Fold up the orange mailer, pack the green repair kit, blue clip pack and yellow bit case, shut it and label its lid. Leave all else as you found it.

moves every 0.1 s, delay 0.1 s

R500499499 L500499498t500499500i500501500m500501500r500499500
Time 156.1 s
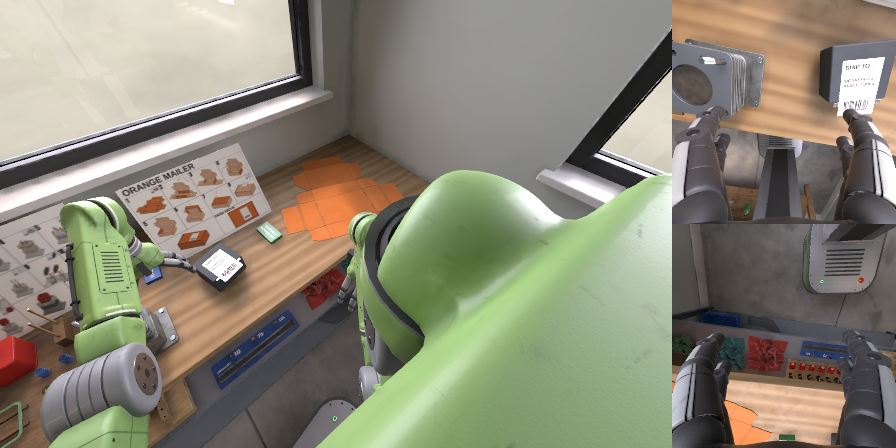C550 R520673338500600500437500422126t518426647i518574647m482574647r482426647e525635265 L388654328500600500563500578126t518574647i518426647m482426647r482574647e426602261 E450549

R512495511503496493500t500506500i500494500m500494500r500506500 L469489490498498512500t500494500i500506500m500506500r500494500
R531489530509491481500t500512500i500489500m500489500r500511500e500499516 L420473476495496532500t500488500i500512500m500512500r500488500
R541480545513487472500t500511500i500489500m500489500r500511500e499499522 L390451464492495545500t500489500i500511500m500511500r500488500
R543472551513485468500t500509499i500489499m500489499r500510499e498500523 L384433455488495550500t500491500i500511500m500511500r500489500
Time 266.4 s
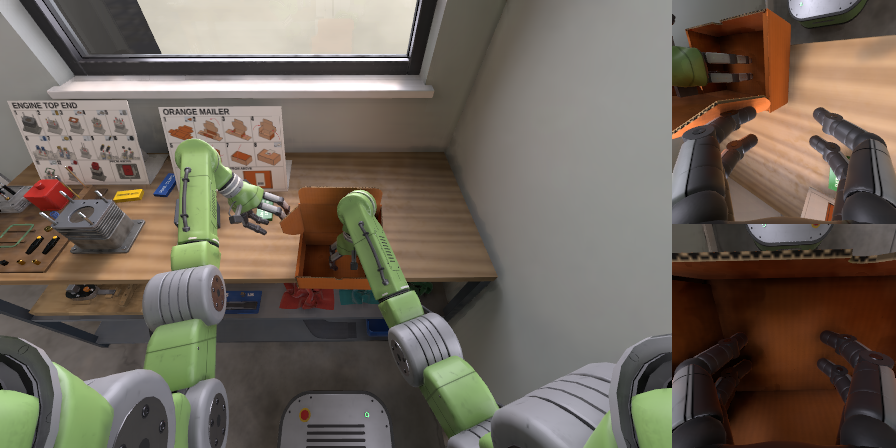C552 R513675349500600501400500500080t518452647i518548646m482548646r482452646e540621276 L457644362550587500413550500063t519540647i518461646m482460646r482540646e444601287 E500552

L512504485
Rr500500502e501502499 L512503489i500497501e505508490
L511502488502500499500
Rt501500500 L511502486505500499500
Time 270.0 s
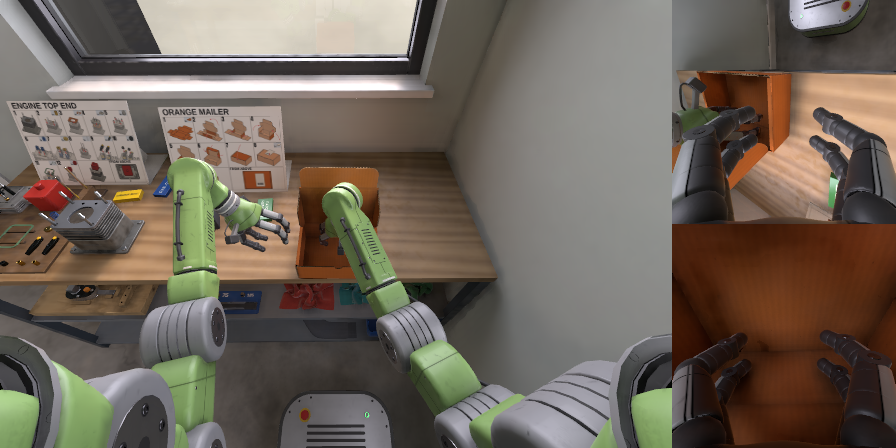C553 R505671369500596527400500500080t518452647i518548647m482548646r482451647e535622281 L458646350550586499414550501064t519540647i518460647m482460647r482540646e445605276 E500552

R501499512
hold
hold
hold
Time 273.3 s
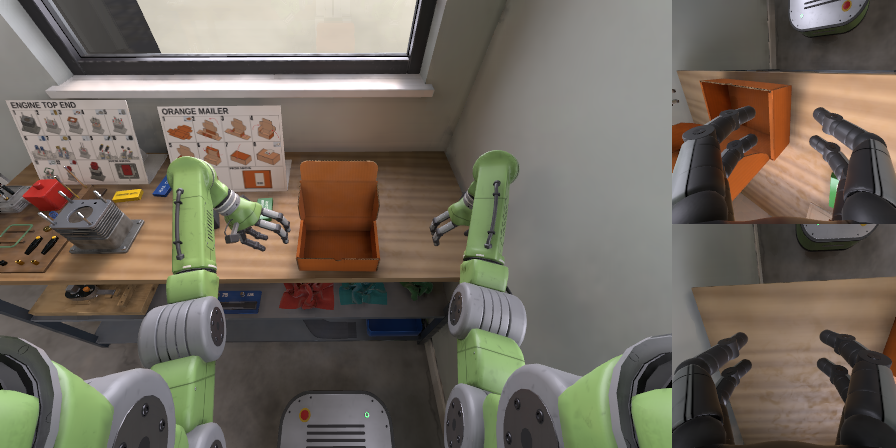C553 R588654358499600500400499500080t518452647i518548647m482548646r482451647e566611287 L458645350550586499414550501064t519540647i518460647m482460647r482540646e445604276 E500552

hold
hold
R499498499500500499500
R500499500
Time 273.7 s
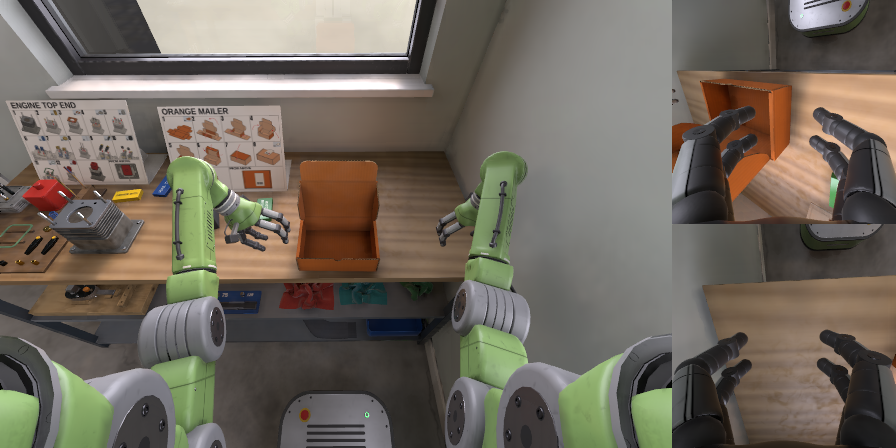C553 R591655359499600500400499500080t518452647i518548647m482548646r482451647e567611287 L458645350550586499414550501064t519540647i518460647m482460647r482540646e445604276 E500552

B500502498
B501508493
B503518486
B505528478
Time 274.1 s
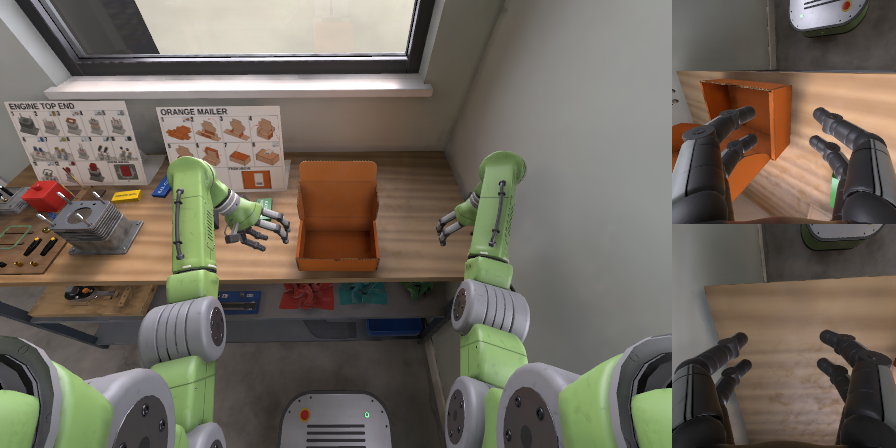C553 R590655359500600500400500500080t518452647i518548647m482548646r482451647e566611288 L458645350550587499413550501064t519540647i518460647m482460647r482540646e443604276 E500552

B507536471
B508544465
B510551459
B511556454
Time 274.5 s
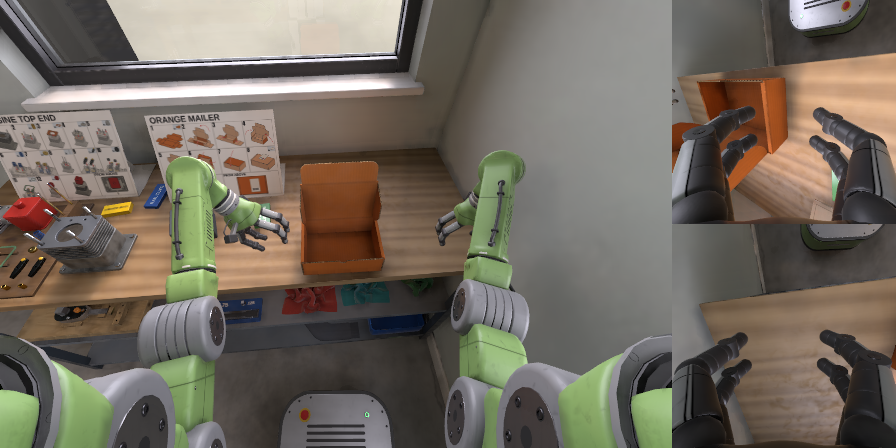C553 R590655359500600500400500500080t518452647i518548647m482548646r482451647e566611288 L458645350550586499414550501064t519540647i518460647m482460647r482540646e444604276 E500552

B512560451
B513564449
B513565448
B513565447
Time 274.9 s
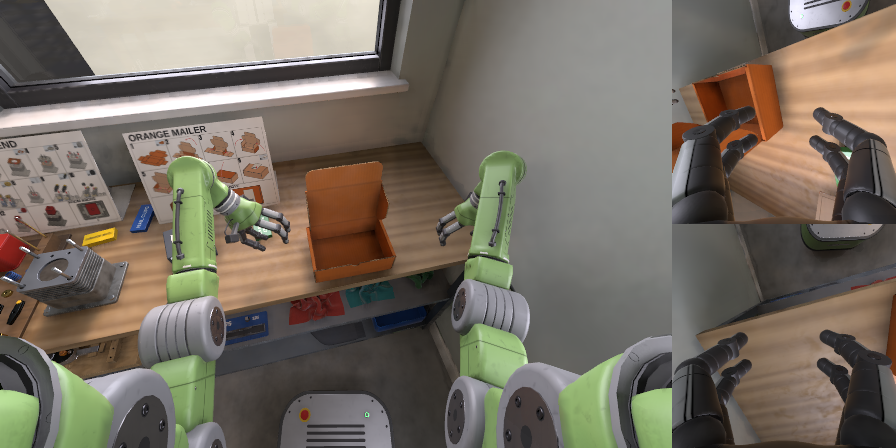C553 R591655359500600500400500500080t518452647i518548647m482548646r482451647e566611288 L458645350550586499414550501064t519540647i518460647m482460647r482540646e444604276 E500552

B513564448
B513561450
B511557454
B510552458
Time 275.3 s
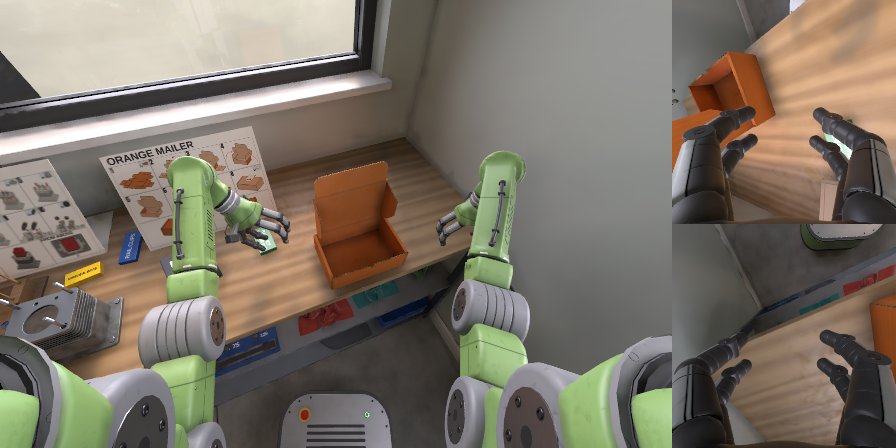C553 R591655359500600500400500500080t518452647i518548647m482548646r482451647e568611288 L459645350551586499414551501064t519540647i518460647m482460647r482540646e445604276 E500552

B509545464
B507538470
B505529476
B503520483
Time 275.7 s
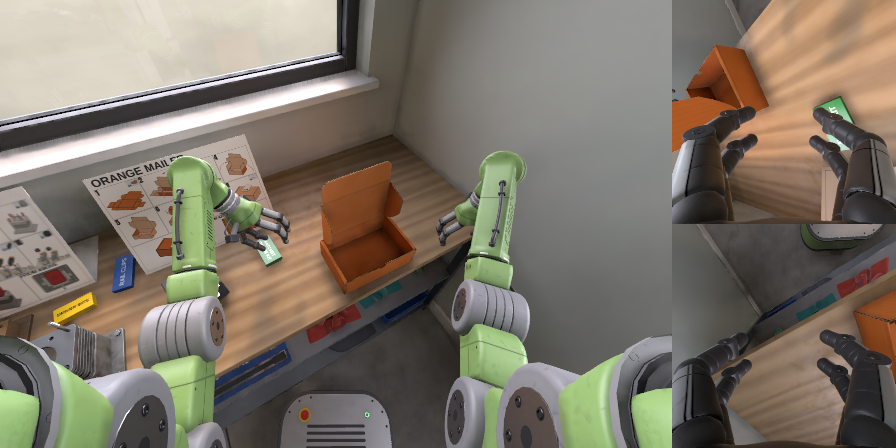C553 R591655359500600500400500500080t518452647i518548647m482548646r482451647e568611287 L459645350551586499414551501064t519540647i518460647m482460647r482540646e446604276 E500552

B502511491
hold
hold
hold
